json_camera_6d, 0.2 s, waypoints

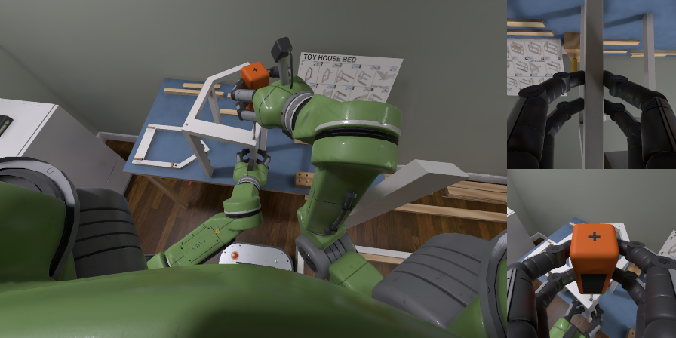R 3 -160 401, -41 -52 75, 88 -44 18, 34, tips 19 -22 144, 18 28 147, -18 27 146, -18 -24 143. L 3 -40 653, 10 -53 84, -99 -12 5, 10, tips 19 15 146, 18 -12 144, -18 -13 145, -18 13 146. Base. Camera 813, 0 -44 -90
{"right": {"position": [0.003, -0.160, 0.401], "rotation": [-0.235, -0.732, -0.639, 0.882, -0.437, 0.176], "gripper": 0.034, "thumb": [0.019, -0.022, 0.144], "index": [0.018, 0.028, 0.147], "middle": [-0.018, 0.027, 0.146], "ring": [-0.018, -0.024, 0.143]}, "left": {"position": [0.003, -0.040, 0.653], "rotation": [-0.074, 0.838, 0.540, -0.992, -0.116, 0.045], "gripper": 0.010, "thumb": [0.019, 0.015, 0.146], "index": [0.018, -0.012, 0.144], "middle": [-0.018, -0.013, 0.145], "ring": [-0.018, 0.013, 0.146]}, "base": [0.000, 0.000, 0.000]}

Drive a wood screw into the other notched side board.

{"right": {"position": [0.003, -0.159, 0.410], "rotation": [-0.239, -0.742, -0.626, 0.888, -0.428, 0.169], "gripper": 0.020, "thumb": [0.019, 0.013, 0.124], "index": [0.018, -0.028, 0.108], "middle": [-0.018, -0.027, 0.109], "ring": [-0.018, 0.026, 0.112]}, "left": {"position": [0.002, -0.041, 0.655], "rotation": [-0.059, 0.840, 0.539, -0.994, -0.100, 0.048], "gripper": 0.000, "thumb": [0.019, -0.025, 0.117], "index": [0.017, 0.035, 0.108], "middle": [-0.019, 0.037, 0.102], "ring": [-0.019, -0.037, 0.101]}, "base": [-0.001, -0.001, 0.000]}
